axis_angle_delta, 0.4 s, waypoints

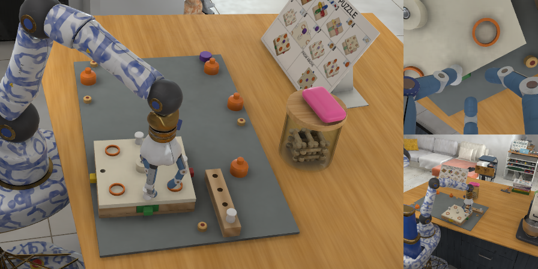R 347 -297 108, -1 0 -100, 36 -93 0, 40, tips 0 -28 147, 24 14 147, -24 14 147. Base. Camera 17 -1304 1152, 30 71 -64, 94 -32 9

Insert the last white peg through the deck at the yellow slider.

position: 13.9 -8.3 -0.1; rotation: 0.12 -0.09 0.99 1.7; gripper: 4.2; thumb: 0.0 -0.2 0.0; index: 0.0 0.0 -0.1; middle: -0.1 0.1 0.0
base: 0.0 0.0 0.0
